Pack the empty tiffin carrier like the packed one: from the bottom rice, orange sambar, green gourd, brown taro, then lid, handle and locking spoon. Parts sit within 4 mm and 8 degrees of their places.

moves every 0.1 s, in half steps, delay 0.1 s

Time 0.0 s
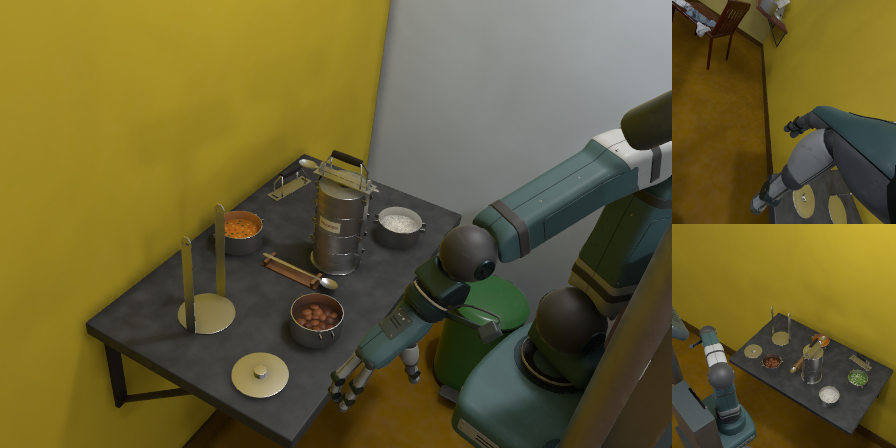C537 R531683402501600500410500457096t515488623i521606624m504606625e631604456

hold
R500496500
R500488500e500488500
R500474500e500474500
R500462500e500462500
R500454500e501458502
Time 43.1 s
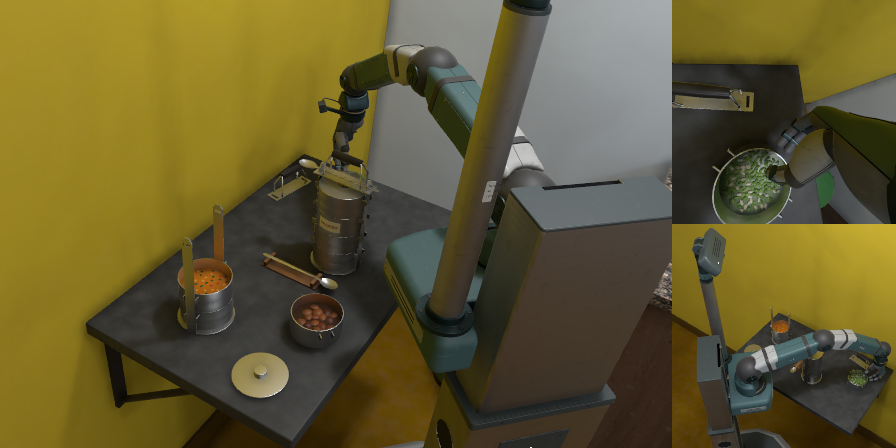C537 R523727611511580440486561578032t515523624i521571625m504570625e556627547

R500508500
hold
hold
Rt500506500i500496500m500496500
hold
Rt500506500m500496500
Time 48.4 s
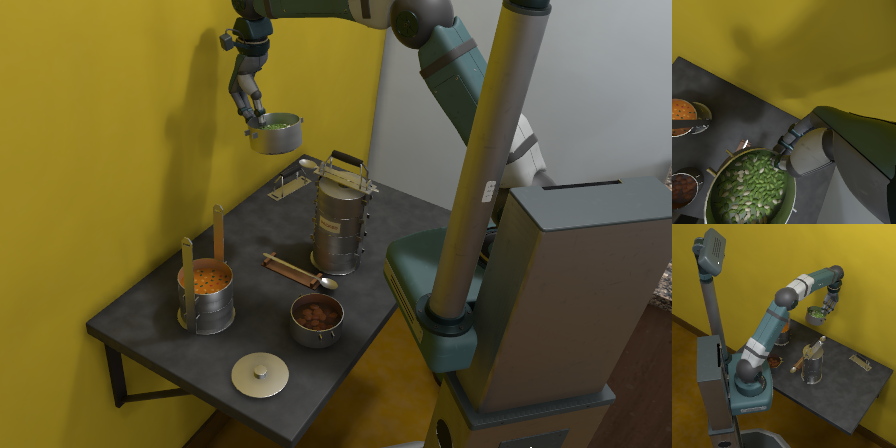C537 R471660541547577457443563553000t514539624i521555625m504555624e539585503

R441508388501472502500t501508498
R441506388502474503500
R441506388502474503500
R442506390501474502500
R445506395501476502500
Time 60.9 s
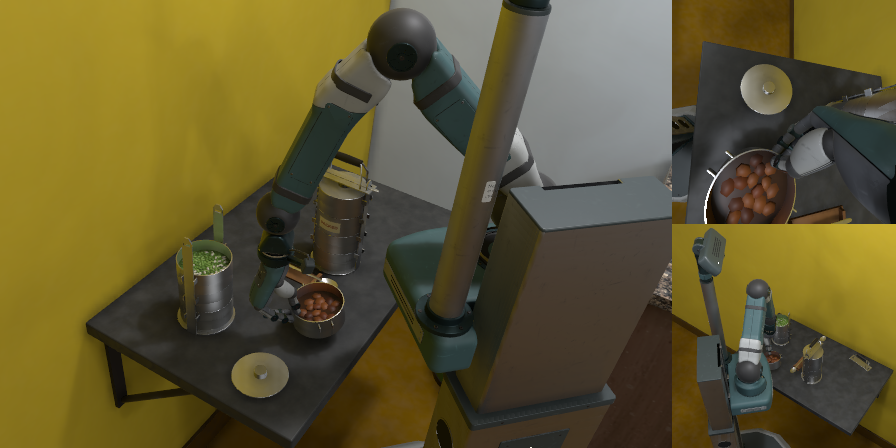C537 R497718476556580520424559474000t515539624i522554625m504554625e532582474

R469398511500512500500
R465392511500514500500
R465390511500514500500
R462392510501516502500
R459394512499516503500
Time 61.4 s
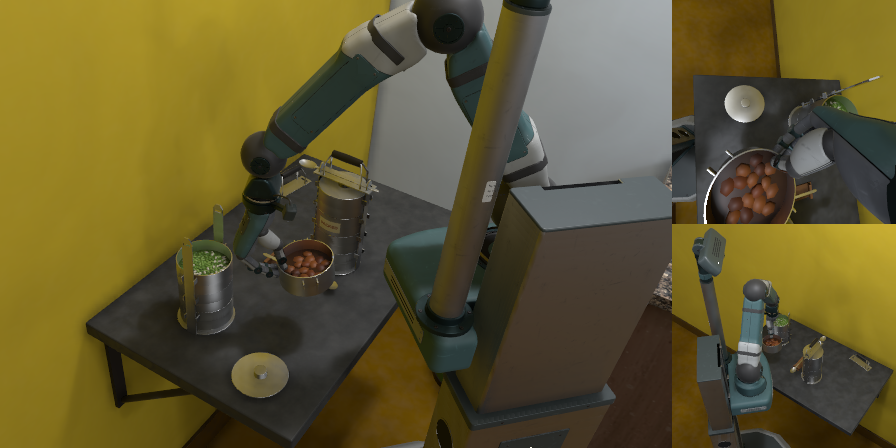C537 R488691479557582513420558484000t515539624i522554625m504554625e546572475

R452396516500518500500
R445400520500522500500
R433414524499526498500
R421430531499532498500
R409452538499536498500
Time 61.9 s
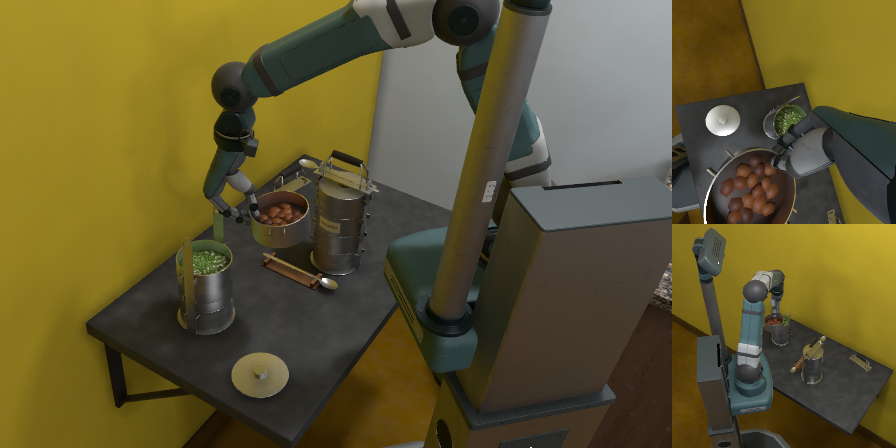C537 R472667484557582500418557501000t515539624i522554625m504554625e546572477

R401472540498538497500m500496498
R404486541498536497500
R415494537498532497500
R435496528499524498500
R455498521499518498500
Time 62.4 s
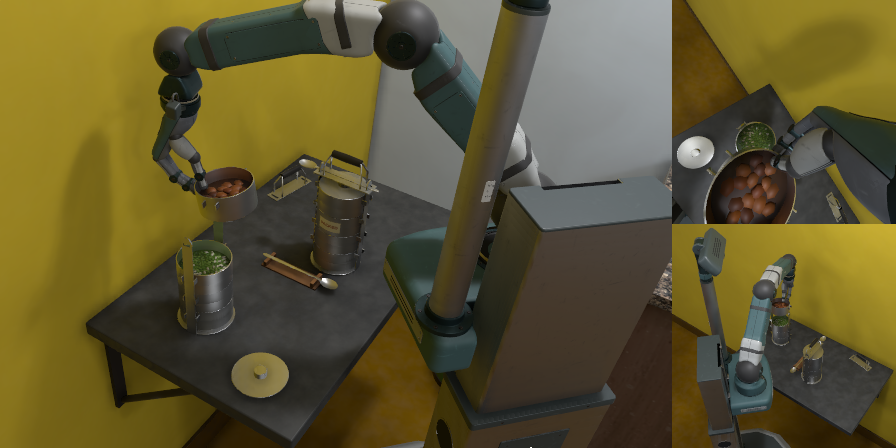C537 R449663493557580482424560524000t515539624i522554625m504554625e529586482

R475498512499510498500
R489498504500504500500
hold
hold
hold
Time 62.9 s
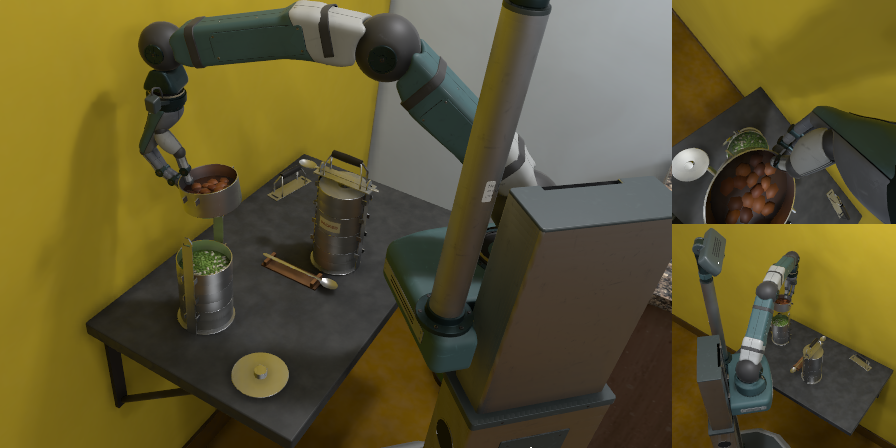C537 R446663495556580479425560528000t515539624i522554625m504554625e526590484

hold
R498502497500498504500
R495504491500498509500
R495504487502496512500
R493504488502496512500
R494504490503496514500
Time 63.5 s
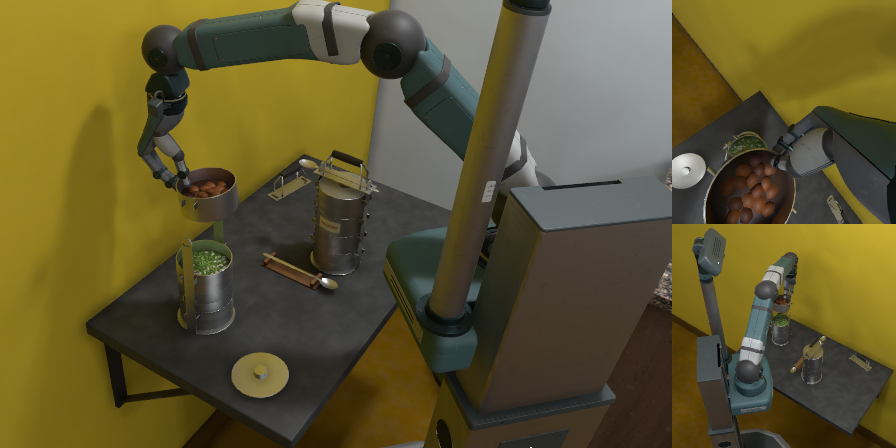C537 R444664493551584481420554527000t515539624i522554625m504554624e528587482

R494508490502498512500
R495516491501498511500
R496526493501498506500
R498532497
R499534498
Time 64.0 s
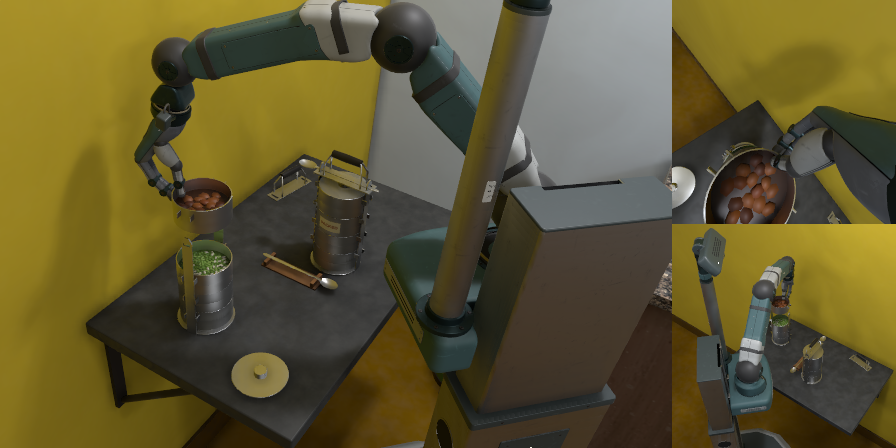C537 R443669491543589484415546526000t515539624i522554625m504554624e530585481

R502536499500500500500
R502536499
R500534500
R500534500
R500540500
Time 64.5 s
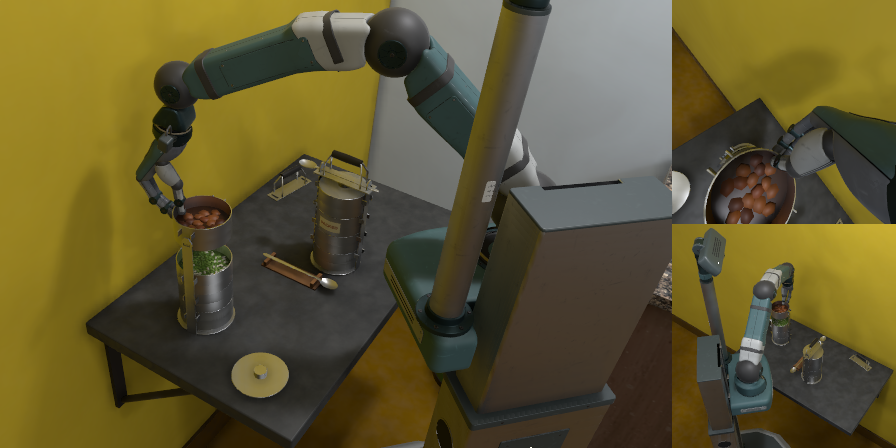C537 R442678491543589484415546526000t515539624i522554625m504554624e527587481

R500544500
R500540500
R500532500
R500522500
R503516501
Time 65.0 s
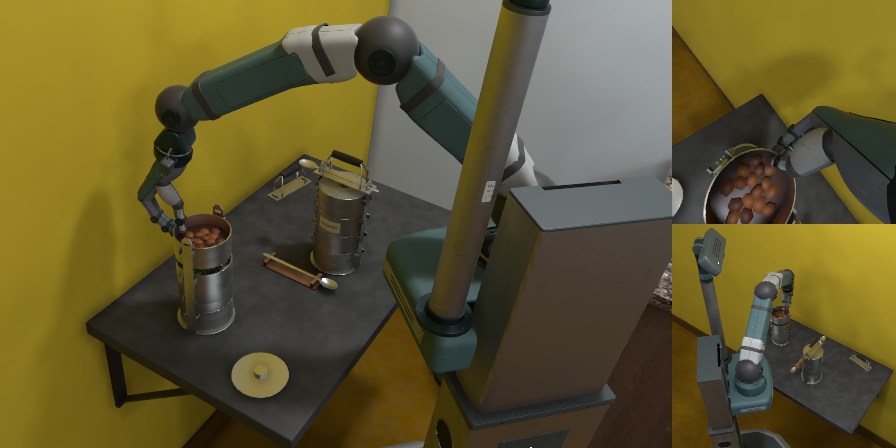C537 R442688491543589484415546526000t515539624i522554625m504554624e524591482

R503510501
hold
hold
hold
Rt500508497m501495498
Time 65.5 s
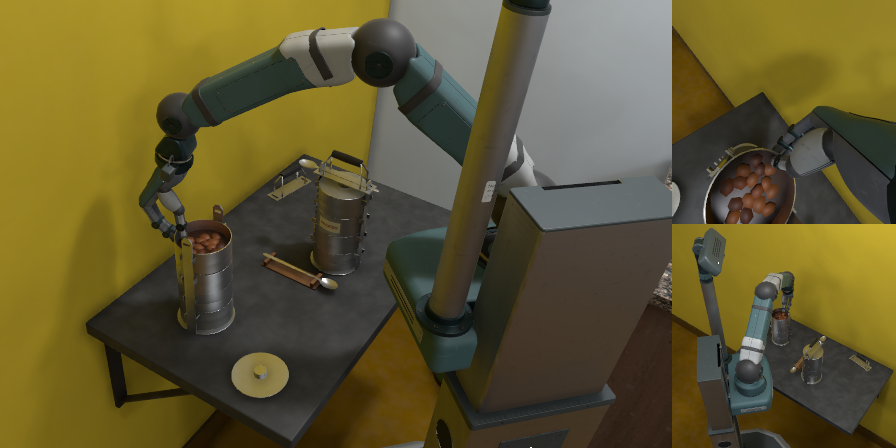C537 R443690491543589484415546526000t515539624i522554625m504554624e524591482

hold
hold
R501496497
hold
hold
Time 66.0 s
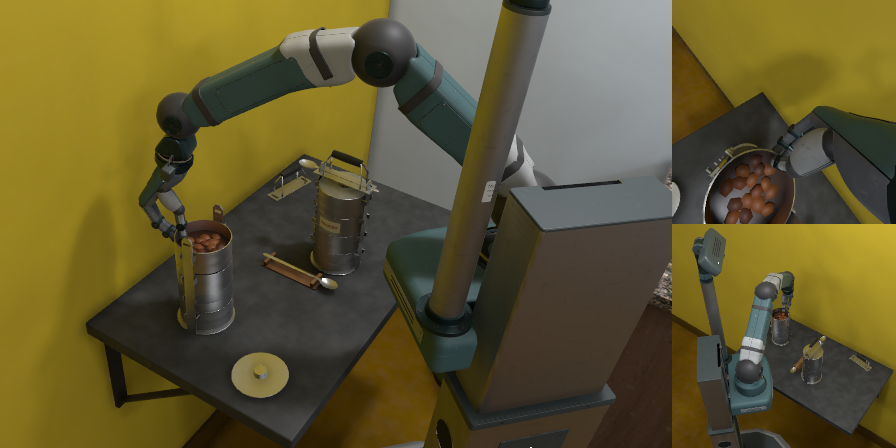C537 R443690491543589484415546526000t515538624i522553625m504554625e524591482

hold
Rt500507498i499496499m500497498
Rt500505499i499497499
Rt500504499i499498499m500498499
hold
Rt500504499
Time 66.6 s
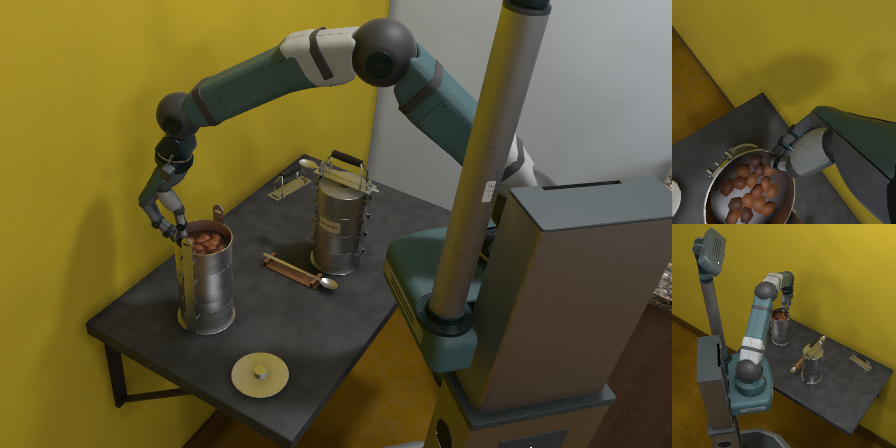C537 R443690491543589484415546526002t515537624i521554625m504554624e524591482

Ri500498500
Rm500499500
hold
R501500502t500502499i500498499
Rt500501500i500499500m500499500
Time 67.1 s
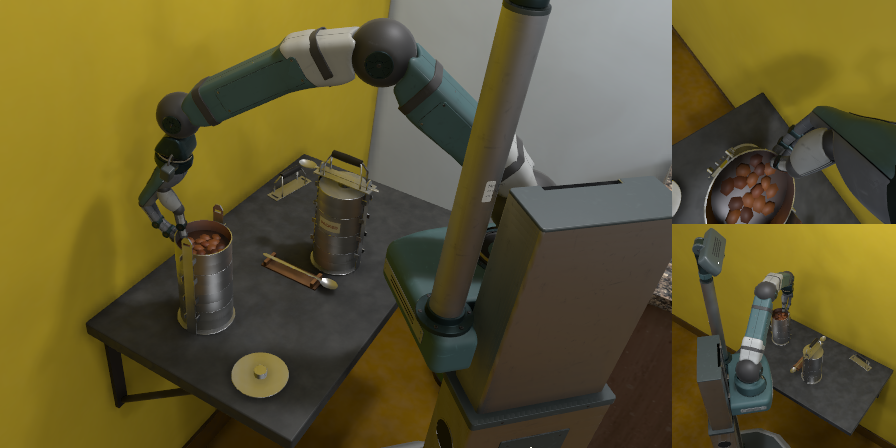C537 R443690491543589484415546526002t515538624i521555626m504554625e524591482

Rt500499500i500501500m500501500
Rt500497500i500503500m500504500
Rt500495500i500505500m500506500
Rt500484500i500517500m500514500
Rt500484500i500517500m500515500
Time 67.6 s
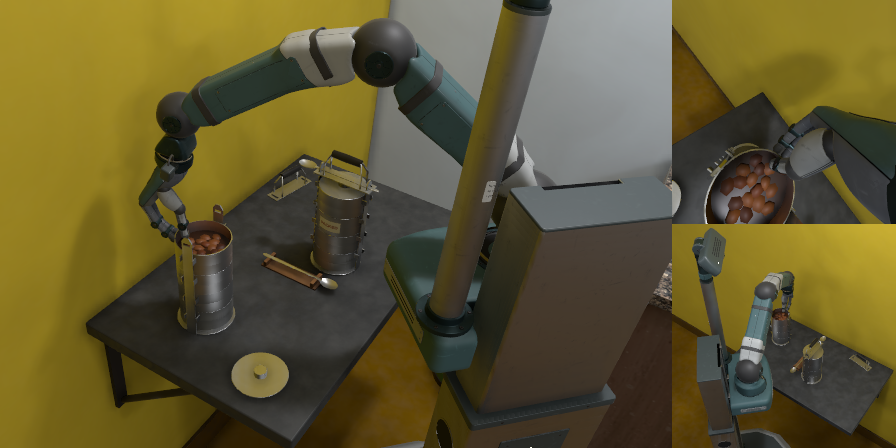C537 R443690491543589484415546526015t515531625i521561626m504561625e524591482

Rt500488500m500513501
hold
Rm500503500
hold
hold
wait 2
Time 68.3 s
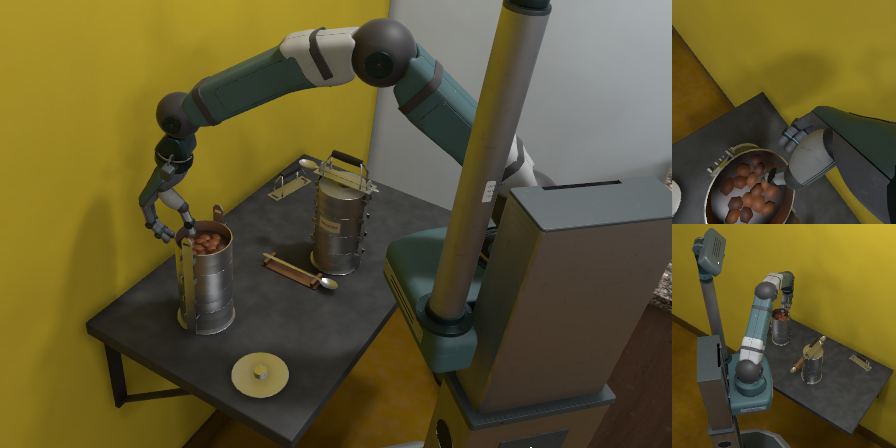C537 R443690491543589484415546526040t514519625i521574626m504574625e524591482

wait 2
R500496500
R500478500
R503456498501500502500
R516436491500498504500
R533426481502496508500
R557422467503492514500
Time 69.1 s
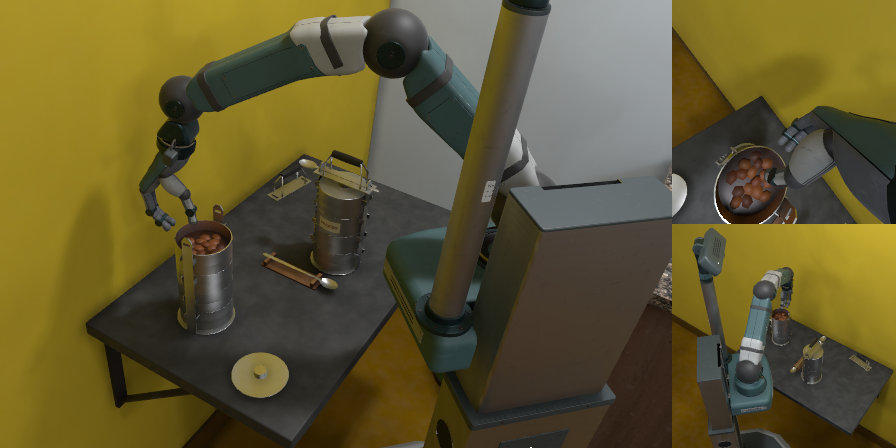C537 R445678489540590485413543525040t514519625i521574626m504574625e531584480

R577428454504488519500
R593454441504484523500
R597486429504480528500
R589528426504480528500
R578560426504478523500
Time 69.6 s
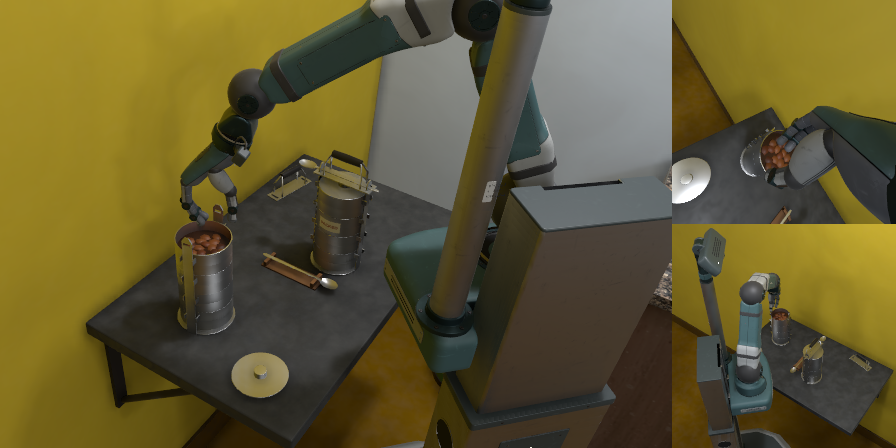C537 R467671474521598494403521513040t514519625i521574626m504574625e558566473

R563586432503480517500
R552598438502480515500
R544606443501482513500
R537610447501482511500
R532610452501484511500
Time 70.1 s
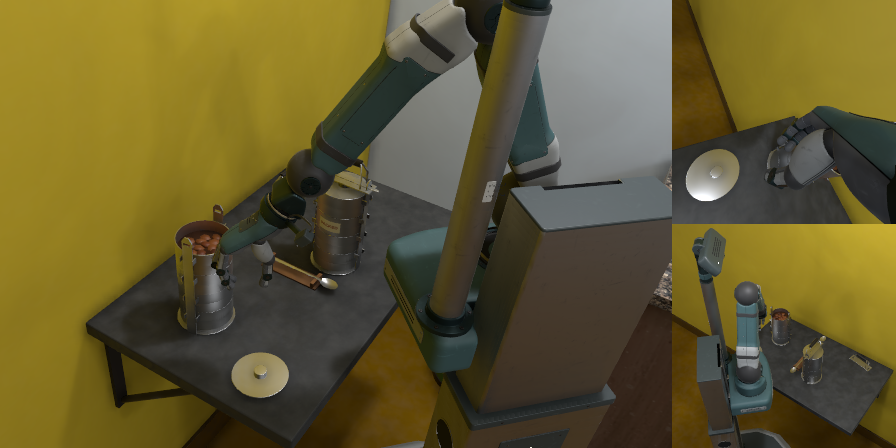C537 R479696459508600498400508496040t514519625i521574626m504574625e553568468

R529608454501484511500
R527594459500486509500
R524578466499488507500
R517556474500492504500
R511540482499494503500
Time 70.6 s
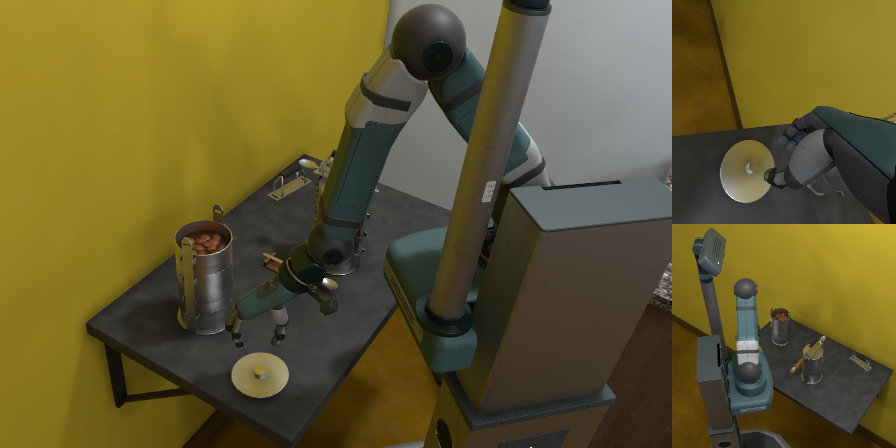C537 R485719450501600500401501484040t514519625i521574626m504574625e535580462

R506520490
hold
hold
R500498500
hold
hold
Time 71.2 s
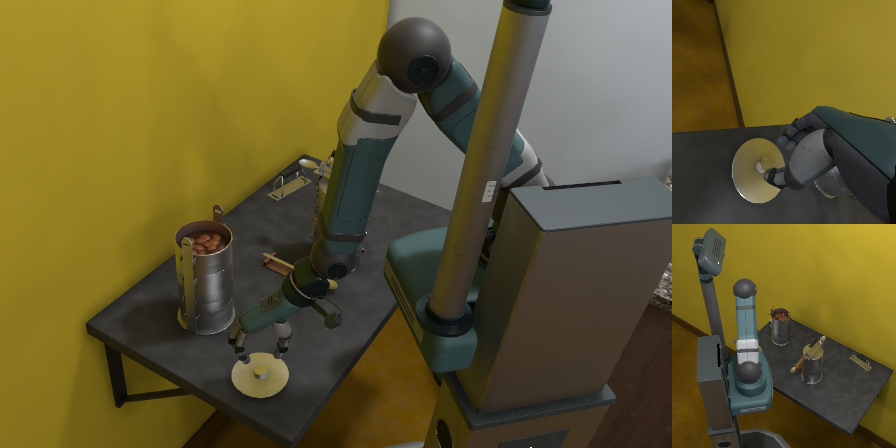C537 R486721449500600500401500483040t514519625i521574626m504574625e532582461

R498518501
R497536502
R497542502
R498538501
R501532502
